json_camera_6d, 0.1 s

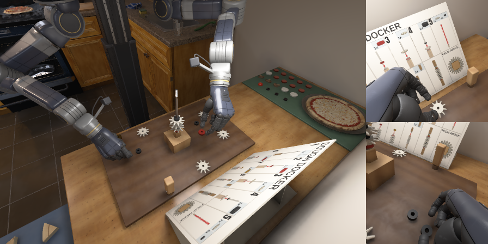R -217 111 646, 29 44 85, 65 56 -52, 20, tips 17 22 106, 17 71 108, 6 44 74, -10 40 66, -22 39 60. L 74 19 535, -37 75 55, -41 -66 62, 9, tips 15 -29 125, 16 -64 126, 6 -44 74, -10 -40 66, -21 -39 59. Base. Camera 584, 2 -69 -72
{"right": {"position": [-0.217, 0.111, 0.646], "rotation": [0.702, -0.701, 0.125, 0.649, 0.558, -0.517], "gripper": 0.020, "thumb": [0.017, 0.022, 0.106], "index": [0.017, 0.071, 0.108], "middle": [0.006, 0.044, 0.074], "ring": [-0.010, 0.040, 0.066], "little": [-0.022, 0.039, 0.060]}, "left": {"position": [0.074, 0.019, 0.535], "rotation": [-0.833, -0.006, -0.553, -0.409, -0.665, 0.625], "gripper": 0.009, "thumb": [0.015, -0.029, 0.125], "index": [0.016, -0.064, 0.126], "middle": [0.006, -0.044, 0.074], "ring": [-0.010, -0.040, 0.066], "little": [-0.021, -0.039, 0.059]}, "base": [0.000, 0.000, 0.000]}

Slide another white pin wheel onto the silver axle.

{"right": {"position": [-0.217, 0.111, 0.646], "rotation": [0.702, -0.701, 0.125, 0.649, 0.558, -0.516], "gripper": 0.020, "thumb": [0.016, 0.022, 0.106], "index": [0.017, 0.071, 0.108], "middle": [0.007, 0.044, 0.074], "ring": [-0.010, 0.041, 0.065], "little": [-0.021, 0.039, 0.059]}, "left": {"position": [0.076, 0.048, 0.546], "rotation": [-0.813, 0.014, -0.582, -0.448, -0.653, 0.610], "gripper": 0.031, "thumb": [0.015, -0.015, 0.125], "index": [0.015, -0.078, 0.126], "middle": [0.006, -0.044, 0.074], "ring": [-0.010, -0.040, 0.066], "little": [-0.021, -0.039, 0.059]}, "base": [0.000, 0.000, 0.000]}
